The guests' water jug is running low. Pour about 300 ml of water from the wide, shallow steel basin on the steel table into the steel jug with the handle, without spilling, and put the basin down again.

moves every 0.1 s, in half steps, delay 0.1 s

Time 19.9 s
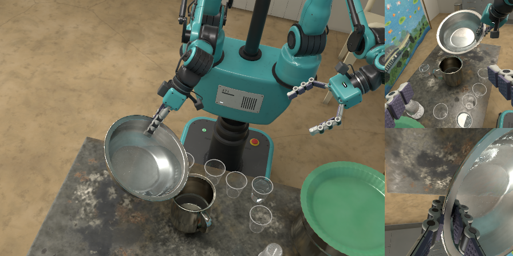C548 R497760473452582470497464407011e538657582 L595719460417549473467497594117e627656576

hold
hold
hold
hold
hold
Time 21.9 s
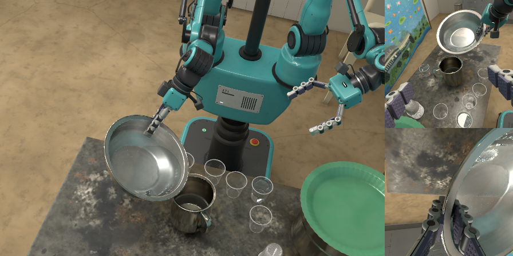C548 R497760473452582470497464407011e538657582 L595719460417549473467497594117e627656576

hold
hold
hold
hold
hold
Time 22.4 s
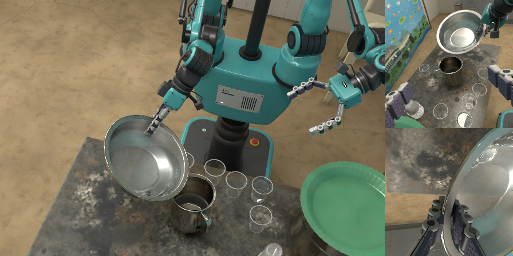C548 R497760473452582470497464407011e538657582 L595719460417549473467497594117e627656576

hold
hold
hold
hold
hold
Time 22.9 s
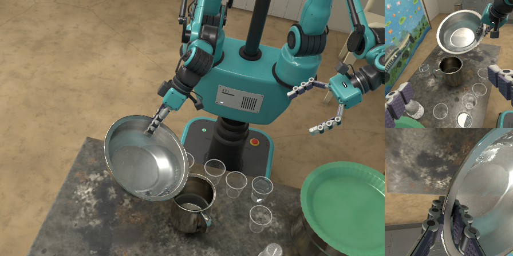C548 R497760473452582470497464407011e538657582 L595719460417549473467497594117e627656576

hold
hold
hold
hold
hold
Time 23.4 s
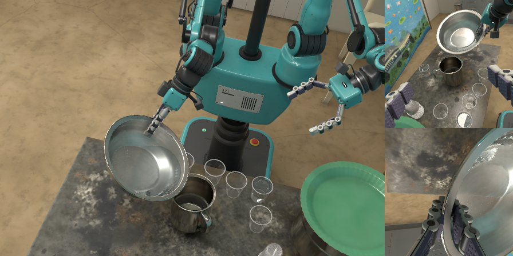C548 R497760473452582470497464407011e538657582 L595719460417549473467497594117e627656576

hold
hold
hold
hold
hold
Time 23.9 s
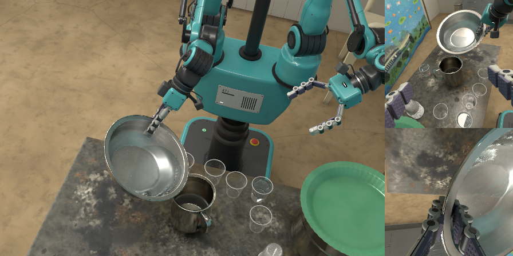C548 R497760473452582470497464407011e538657582 L595719460417549473467497594117e627656576

hold
hold
hold
hold
hold
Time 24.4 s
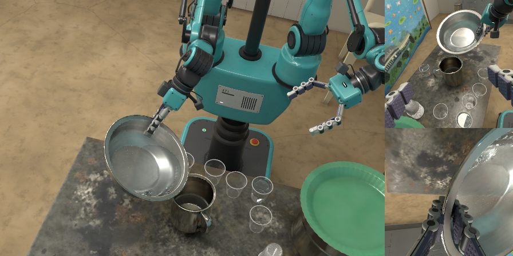C548 R497760473452582470497464407011e538657582 L595719460417549473467497594117e627656576

hold
hold
R504494502494500502500
R506496501493500505500
R510496500495500506500
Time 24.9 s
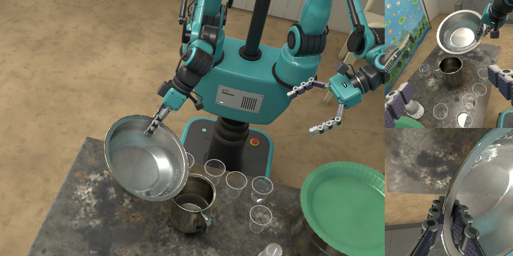C548 R497761473451582470497464407011e538657581 L595719460417549473467497594117e627656576

R512496499495500506500
R513496498496498505500
R513498498496498505500
R512498499496500505500
R510496500
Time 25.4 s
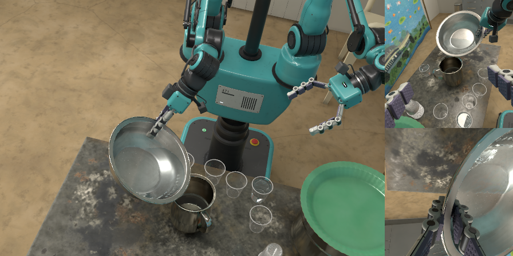C548 R499761473448580471499465406011e539657580 L595719460417549473467497594117e627656576

R508492501493500505500
hold
R504490502
R504490502494500502500
R506490501495500503500
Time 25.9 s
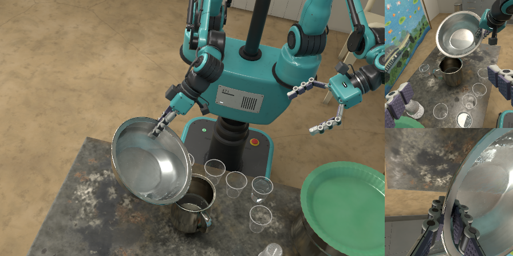C548 R500761472446579471500465406011e539657578 L595719460417549473467497594117e627656576

R506488501
R507488500495500503500
R506488501
R507488503493500505500
R507488503493500505500
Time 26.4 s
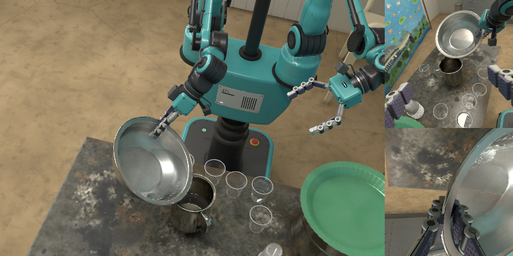C548 R501761472444578472500466406011e540657578 L595719460417549473467497594117e627656576

R507488503493500505500
R506490501
R506490501494500502500
hold
R504492502494500502500
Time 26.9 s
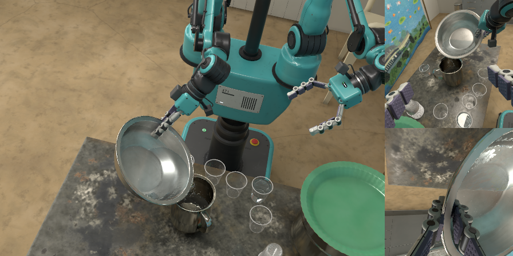C548 R502760472442576472501466406011e540657578 L595719460417549473467497594117e627656576

hold
R502492503494500502500
hold
R504490502494500502500
hold
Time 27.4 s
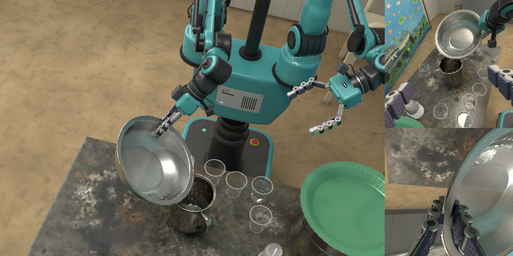C548 R503760472441576472501467406011e540658577 L595719460417549473467497594117e627656576

R503490500494500502500
R503492500
R504492502494500502500
R504492502
R504490502494500502500
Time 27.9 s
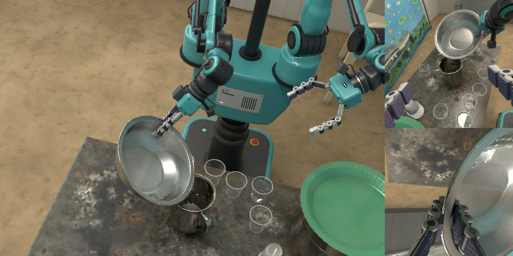C548 R503759472440575473502467406011e540658577 L595719460417549473467497594117e627656576

hold
R502490503494500502500
R502492503
R504492502494500502500
R504492502494500502500
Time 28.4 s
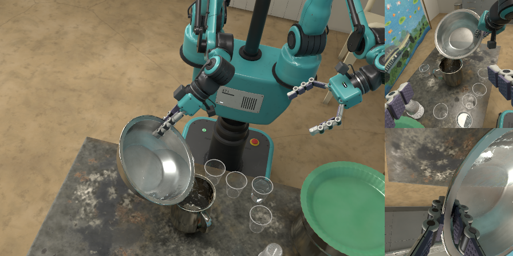C548 R504759472439575473502467406011e541658577 L595719460417549473467497594117e627656576

hold
R504492502494500502500
hold
R504492502495500503500
hold
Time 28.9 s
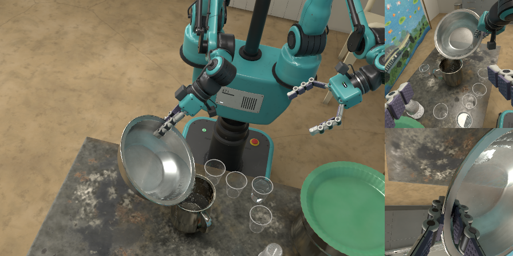C548 R504759472438574473503467406011e541658577 L595719460417549473467497594117e627656576

hold
R501492502
R503492500494500502500
hold
R504492502495500503500
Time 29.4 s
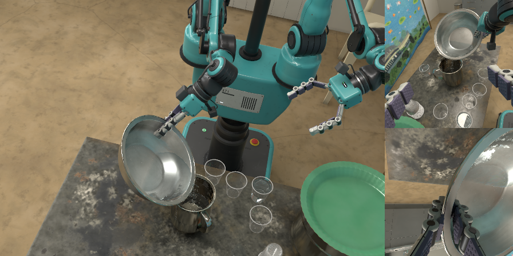C548 R504758471437573473503468405011e541658576 L595719460417549473467497594117e627656576

R504492502
R504490502
hold
R504492502494500502500
R504492502
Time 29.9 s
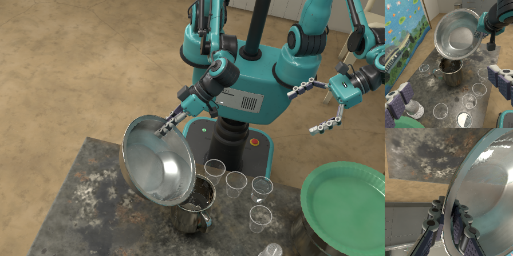C548 R505758471436572473503468405011e541658576 L596719460417549473467497594117e627656576

R504492502495500503500
R504492502
hold
R504492502494500502500
R502492503495500503500
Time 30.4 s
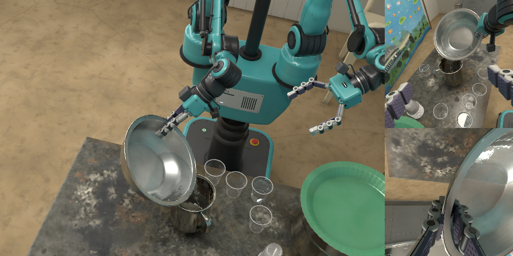C548 R506758471435571474504469405011e541658575 L596719460417549473467497594117e627656576

hold
R501492502
hold
hold
hold
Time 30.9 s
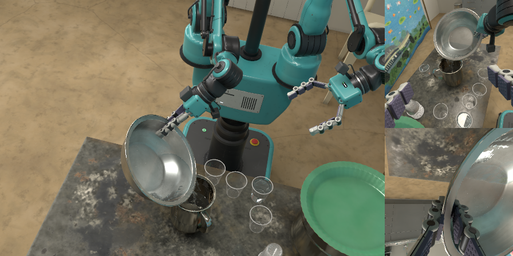C548 R506758471434571474504469405011e542658575 L596719460417549473467497594117e627656576

hold
hold
hold
hold
R502494503496500501500
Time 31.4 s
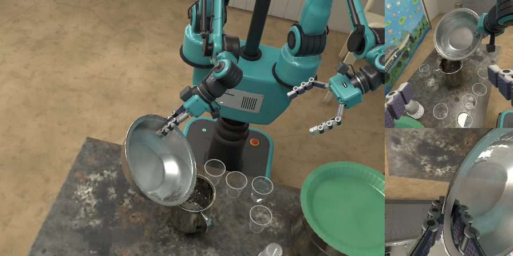C548 R506757471434571474504469405011e542658575 L596719460417549473467497594117e627656576

R504492502495500503500
hold
R506492501496500505500
R506492501496500505500
R506492501496500505500
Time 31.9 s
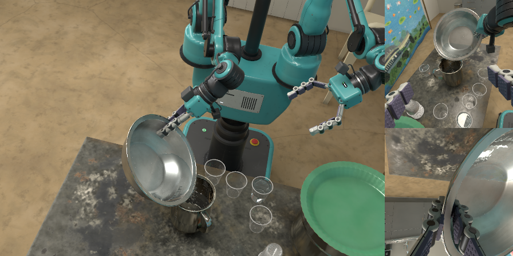C548 R506757471432569474505470405011e542658574 L596719460417549473467497594117e627656576

R504492502
R502492503495500503500
R502492503
R501492502495500503500
R503492500
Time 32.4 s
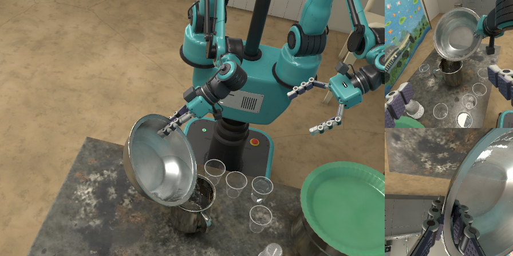C548 R507757471431568474506470405011e542659573 L596719460417549473467497594117e627656576

R503492500495500503500
hold
R502492503495500503500
R502492503497500502500
R502492503498500504500
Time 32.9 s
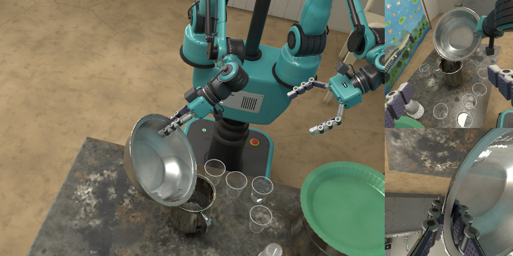C548 R507756471430566475506470405011e543659573 L596719460417549473467497594117e627656576

hold
R503494500495500503500
R504494502495500503500
R504492502495500503500
hold
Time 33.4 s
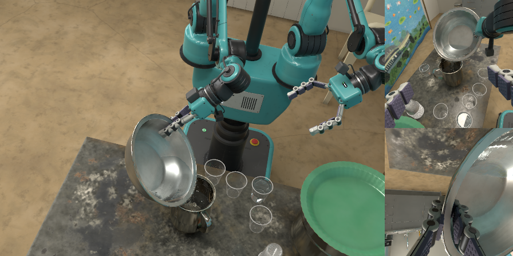C548 R508756471428565475507471405011e543659572 L596719460417549473467497594117e627656576

R501492502495500503500
R501492502496500505500
hold
R504492502
R504492502497500502500
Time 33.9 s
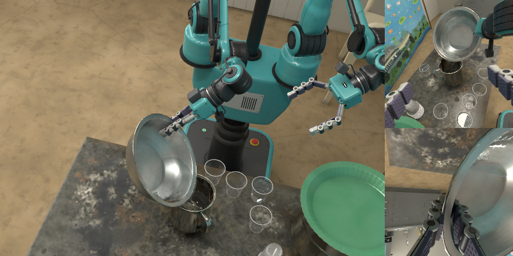C548 R508756470427563475508472404011e544659571 L596719460417549473467497594117e627656576

R504492502496500505500
hold
R504494502
R504494502497500502500
hold
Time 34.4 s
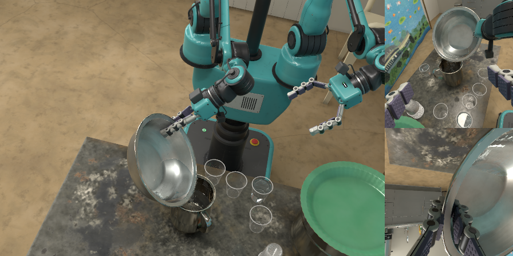C548 R509755470425562476508472404011e544659570 L596719460417549473467497594117e627656576

R501494502497500502500
hold
hold
hold
hold
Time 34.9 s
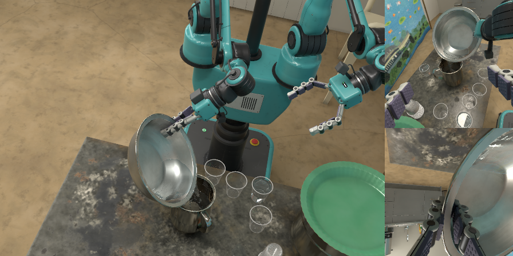C548 R509755470425561476508473404011e544660570 L596719460417549473467497594117e627656576

R498494504494500499500
R496494505495500496500
R493496505493500493500
R491496504493500490500
R489498505491500484500
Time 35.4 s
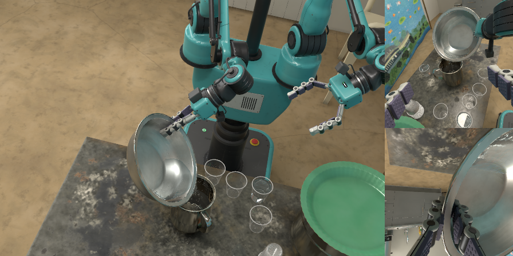C548 R508756471427563475508472404011e544659571 L596719460417549473467497594117e627656576

R486500505492500481500
R486502507490500478500
R485502506488500476500
R485500506490500478500
R485500506491500480500
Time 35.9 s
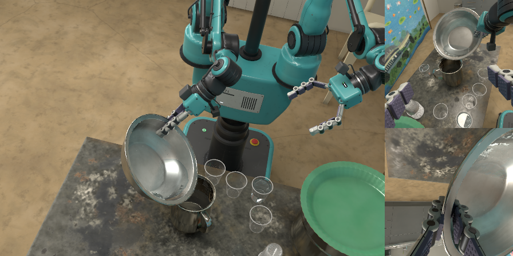C548 R506757471437573473503467406011e541658576 L596719460417549473467497594117e627656576

hold
hold
hold
hold
R500494503497500500500
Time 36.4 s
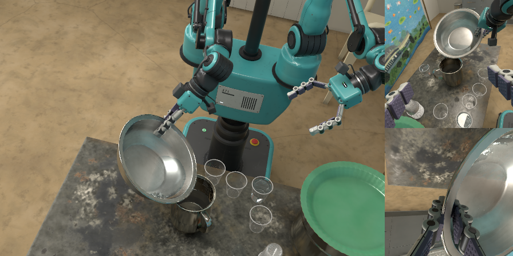C548 R504757471443577471501466406011e540657579 L596719460417549473467497594117e627656576

hold
hold
hold
hold
hold
